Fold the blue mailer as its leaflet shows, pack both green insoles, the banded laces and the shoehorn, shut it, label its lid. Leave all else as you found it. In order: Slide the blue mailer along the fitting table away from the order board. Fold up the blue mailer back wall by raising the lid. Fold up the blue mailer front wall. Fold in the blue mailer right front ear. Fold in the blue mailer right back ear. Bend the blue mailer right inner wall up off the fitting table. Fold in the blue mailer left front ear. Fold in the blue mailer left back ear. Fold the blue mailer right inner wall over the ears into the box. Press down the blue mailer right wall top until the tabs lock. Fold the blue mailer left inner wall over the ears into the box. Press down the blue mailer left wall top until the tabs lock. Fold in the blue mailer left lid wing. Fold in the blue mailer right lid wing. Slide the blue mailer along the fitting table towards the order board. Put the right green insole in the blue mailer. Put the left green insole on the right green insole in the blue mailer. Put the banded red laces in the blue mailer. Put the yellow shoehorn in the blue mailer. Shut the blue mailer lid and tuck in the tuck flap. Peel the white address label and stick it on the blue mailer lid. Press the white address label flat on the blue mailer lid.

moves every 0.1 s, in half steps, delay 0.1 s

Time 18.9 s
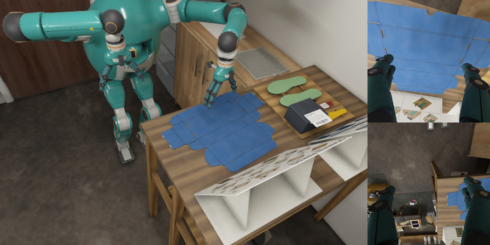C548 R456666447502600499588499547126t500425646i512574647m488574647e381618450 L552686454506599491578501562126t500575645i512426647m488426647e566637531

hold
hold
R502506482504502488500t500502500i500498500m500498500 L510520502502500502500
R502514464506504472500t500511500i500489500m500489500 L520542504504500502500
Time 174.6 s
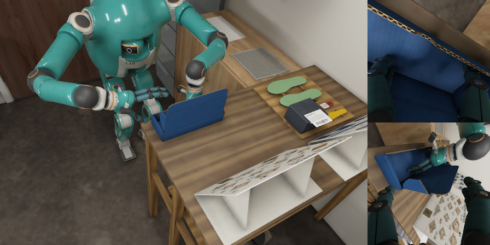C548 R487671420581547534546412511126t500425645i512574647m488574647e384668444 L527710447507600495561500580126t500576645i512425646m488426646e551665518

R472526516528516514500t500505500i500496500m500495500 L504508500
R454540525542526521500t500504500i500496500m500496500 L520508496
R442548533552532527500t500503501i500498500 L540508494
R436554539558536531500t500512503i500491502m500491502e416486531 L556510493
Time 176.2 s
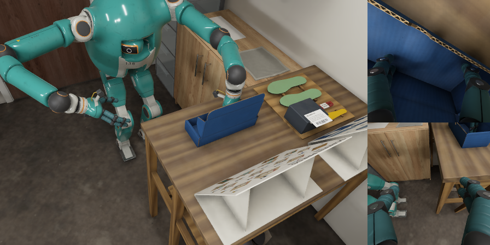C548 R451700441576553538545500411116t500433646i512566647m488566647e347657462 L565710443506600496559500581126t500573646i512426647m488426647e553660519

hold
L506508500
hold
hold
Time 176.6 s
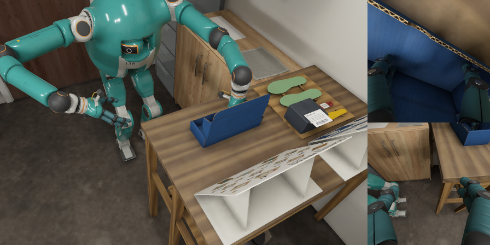C548 R451700441576553538545499411116t500433646i512566647m488566647e347657461 L568711442506600495559500580126t500575646i512426646m488426647e552659518

Li500502502
hold
hold
R500500500
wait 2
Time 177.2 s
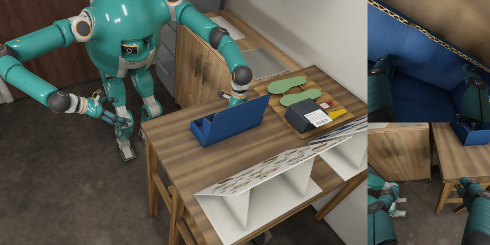C548 R451700441576553538545499411116t500433646i512566647m488566647e347657462 L569710442506600495560500580126t500575646i512426647m488426647e552659518

Li500502500
hold
L502498498500504500500t500492500i500509500m500508500
L498476496500514500500t500488500i500512500m500512500
L494442496500522500500i500511500m500511500
L492410500500528500500t500491499i500510499m500510499
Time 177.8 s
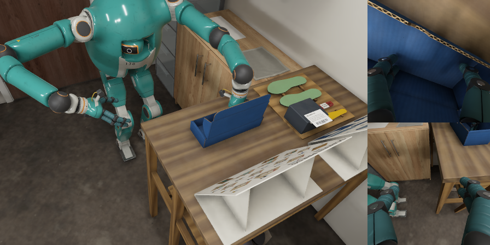C548 R452700441576553538545499411116t500433646i512566647m488566647e347657462 L568707442506600495565500576113t500566646i512436647m488436647e551658518

L502410526t500493500i500510500m500511500e524452524
L519436564500494502500t500494500i500511500m500511500
R502500502 L535466596502474504500t500494500i500512500m500512500
L543486611502462506500t500493500i500511500m500512500
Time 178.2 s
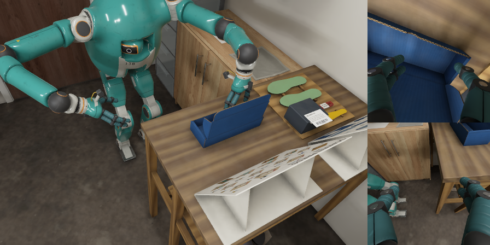C548 R451700441576553538545499411116t500433646i512566647m488566647e347657462 L570691450505600494568501573093t500558646i512448647m488448647e557650523

L543494615502458506500t500493500i500509500m500505500
L541498616502458506500t500492500i500505500m500505500e565496611
L541498618502456506500t500492500i500503500m500503500e555486613
L543498619502456506500t500498500i500501500m500501500
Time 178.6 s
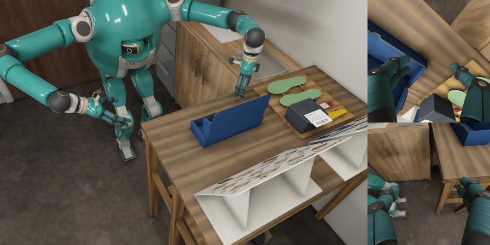C548 R452700441576553538545499411116t500433646i512566647m488566647e346657462 L579689475504600496544502590075t500549646i512457647m488456647e574652545

L543500615502456506500t500492500i500510499m500509499
L543496613502456506500t500499500i500501500m500501500
L541496614502458506500t500497500
L543496615502458506500t500499499
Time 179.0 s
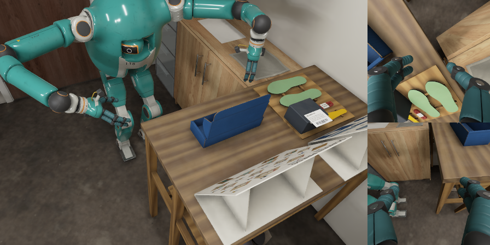C548 R452700441576553538545499411116t500433646i512566647m488566647e347657462 L588688500501600497512503599065t500544646i512462647m488461646e582650570

L543496617502458506500
L543496615502456506500t500499500
L541496612502458506500
L539498608502460506500
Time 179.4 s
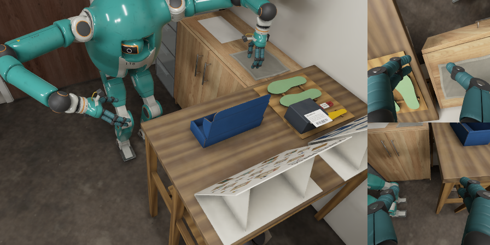C548 R452700441576553538545499411116t500433646i512566647m488566647e347657462 L597687525498600498480502598067t500543645i512459647m488459647e581644594

L533498594502466504500
L525498570502474502500
L517498544502484502500
L508500518
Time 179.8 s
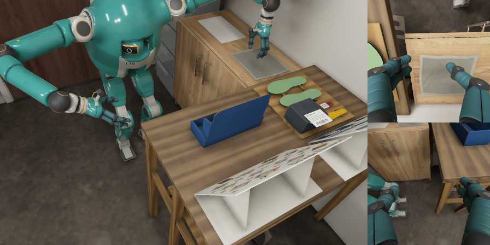C548 R452700441576553538545499411116t500433646i512566647m488566647e346657462 L604686542496600498459500591067t500543646i512459647m488459647e574634610

hold
L500500500500500500500
L500500500
hold
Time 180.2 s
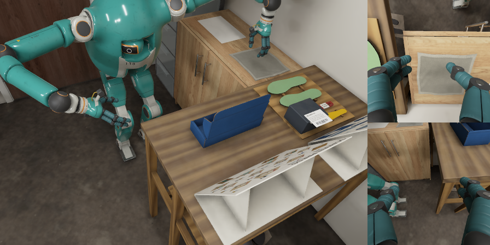C548 R452700441576553538545499411116t500433646i512566647m488566647e347657462 L604686544496600498457500590067t500543646i512459647m488459647e573633611

R500498500 L500500500
Re500498500 L500498500e500506500
R500498500e500502500 Le500516498
Re500508500 L500498500e500524496
Re498510500 Le500530496
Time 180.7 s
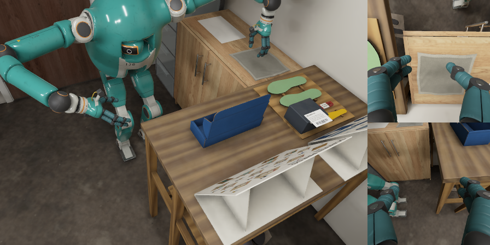C548 R452700441576553538545499411116t500433646i512566647m488566647e347657462 L604686544495600498457500590067t500543646i512459647m488459647e573635611

Re498512502 Le500532496
Re500512502 Le502534494
R500500500e500512502 L500500500e502532494
Re500512502 L500500500e502528494
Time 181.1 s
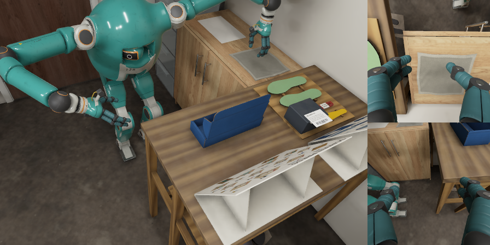C548 R452700441576553538545499411116t500433646i512566647m488566647e346660462 L604686544495600498457500590067t500543646i512459647m488459647e574642610

R500500500 L500502502e502520496
L500502500e502512498
hold
hold
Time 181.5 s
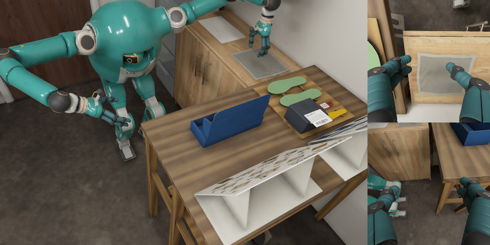C548 R452700441576553538545499411116t500433646i512566647m488566647e346662462 L604686544496600498457500590067t500543646i512459647m488459647e574646609

hold
hold
B504503500
B513508501
B525515502
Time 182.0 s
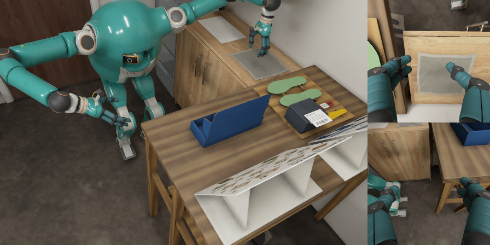C548 R452700441576553538545499411116t500433646i512566647m488566647e347662462 L604686544496600498457500590067t500543646i512459647m488459647e574646609

B536521502
B544526502
B550530503
B554532503
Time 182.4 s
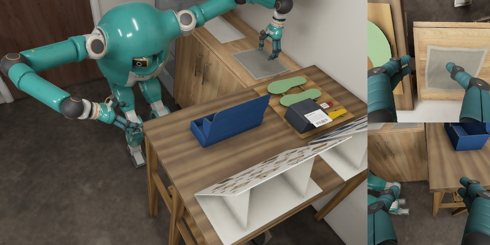C548 R467700434576553538545499411116t500433646i512566647m488566647e361662454 L619686537496600498457500590067t500543646i512459647m488459647e588646602

B555533503
B553532503
B550529503
B544526503
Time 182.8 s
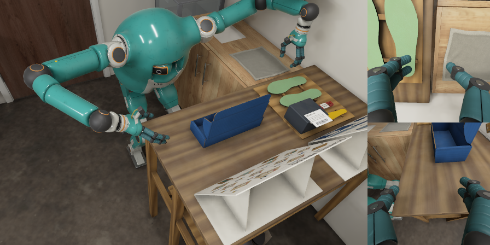C548 R492700421575553539546499411116t500433646i512566647m488566647e387662440 L644687525495600498456499590067t500543646i512459647m488459647e612646591

B535521502
B525515502
B515509501
hold
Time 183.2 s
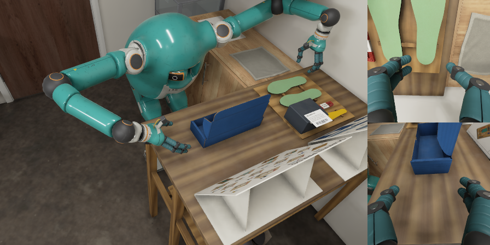C548 R510700412575554540547500412116t500433646i512566647m488566647e404662431 L661687518495600498455499589067t500543646i512459647m488459647e628646583

hold
hold
hold
hold
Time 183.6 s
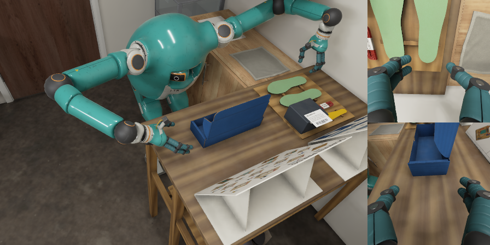C548 R511700412575553539547499412116t500433646i512566647m488566647e405662430 L661686517496600498455500589067t500543646i512459647m488459647e630646582

hold
R500500500
hold
hold
L502522498
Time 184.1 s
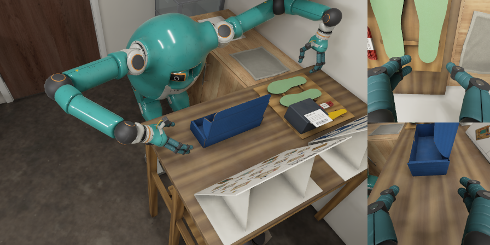C548 R511700412575553540547499412116t500433646i512566647m488566647e405662430 L661686517496600498455500589067t500543646i512459647m488459647e630646582

L502544496
L502556496
L502556496
L502554498500502500500
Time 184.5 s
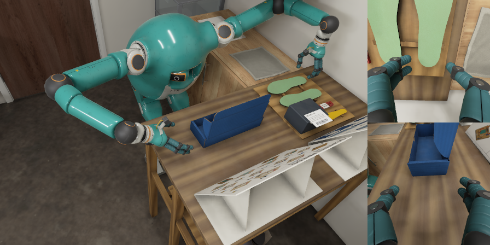C548 R511700412575553539547499412116t500433646i512566647m488566647e405662430 L662696517496600498455499589067t500543646i512459647m488459647e629646583

L502548498
L500542500
L500534500
L500520500
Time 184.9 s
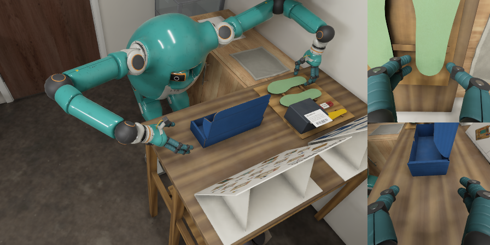C548 R511700412575553540547499412116t500433646i512566647m488566647e405662430 L662706516496600499456499590067t500543646i512459647m488459647e629646583

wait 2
L500500500
Lt500496500i500504500m500504500
Lt500495500i500505500m500505500
Lm500505500
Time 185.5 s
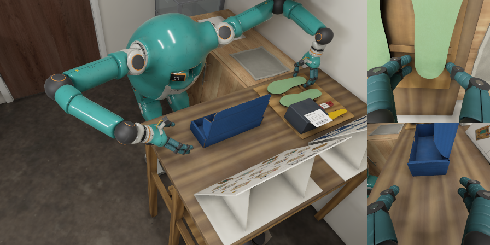C548 R511700412575553539547499412116t500433646i512566647m488566647e405662430 L662707516496600498456499590064t500541646i512461647m488460647e629646583

Lt500495500i500505500m500505500
Lt500495500i500505500m500505500
Lt500495500i500505500m500505500
Lt500500499i500500499m500505500
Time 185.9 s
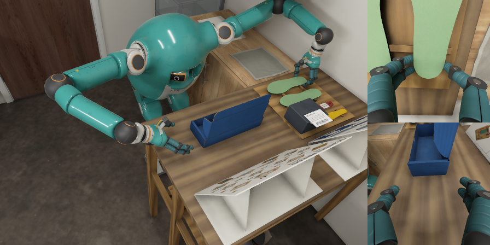C548 R511700412575553539547499412116t500433646i512566647m488566647e405662430 L662707516496600498456499590054t500536646i512465647m488466647e629646583

Lm500505500
Lm500505500
Lt500496500i500503500m500501500
Lt500491499i500506500m500503499
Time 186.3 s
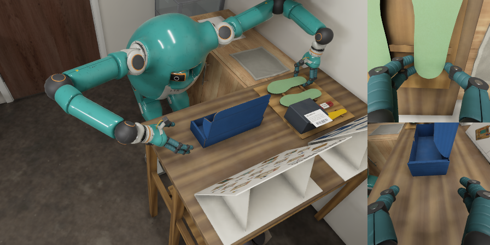C548 R511700412575553539547499412116t500433646i512566647m488566647e405662430 L662707516496600498456499590054t500538645i512465646m488470647e629646583

Lt500487498i500508499m500506498
hold
Li500509498m500508498
L500496500i500509499
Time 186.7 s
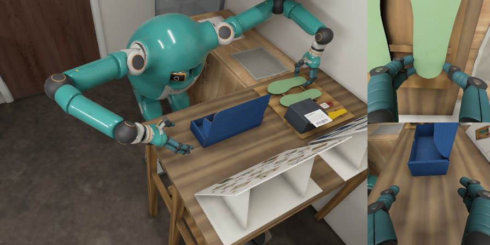C548 R511700412575553539547499412116t500433646i512566647m488566647e405662430 L662707516496600498456500590050t500535645i512465646m488469646e629646583

L498478498m500507499
L494456496
L478442486
L460440470500498500500
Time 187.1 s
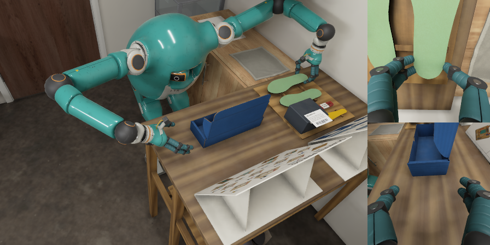C548 R511700412575553540547499412116t500433646i512566647m488566647e405662430 L661701516496600498456500590050t500535645i512466647m488470646e629646583

L435456455
L417474443
L409482439500498502500
L409484437
